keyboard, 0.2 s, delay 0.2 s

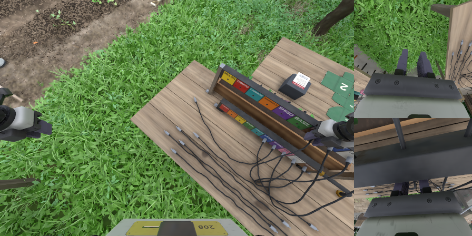R 565 522 110, -1 100 -1, 76 0 -66, 25. L -450 407 114, 0 100 0, 94 0 34, 25. Base. Head 0 69. Camera 740, 0 93 36, 100 0 0

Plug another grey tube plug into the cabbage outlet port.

R> a8 r16 s8
